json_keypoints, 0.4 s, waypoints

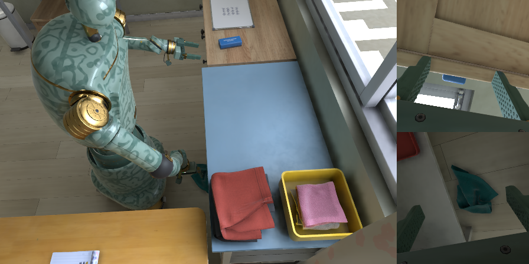R 366 -132 371, 20 -3 -98, -98 5 -21, 105. L 443 357 788, 94 8 -34, -9 100 0, 79. Base. Camera 466 -726 1695, -3 55 -83, 100 -4 -6
{"right": {"points": [342.0, -128.4, 488.0, 427.4, -135.5, 383.4, 305.6, -129.5, 357.8]}, "left": {"points": [330.8, 347.1, 828.1, 439.0, 406.3, 787.6, 447.8, 307.9, 787.8]}, "base": [0.0, 0.0, 0.000]}

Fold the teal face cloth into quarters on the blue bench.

{"right": {"points": [342.1, -128.5, 487.9, 427.5, -135.7, 383.3, 305.7, -129.6, 357.7]}, "left": {"points": [357.6, 337.6, 865.8, 464.3, 403.3, 831.9, 479.0, 305.6, 833.1]}, "base": [-0.1, 0.0, 0.000]}
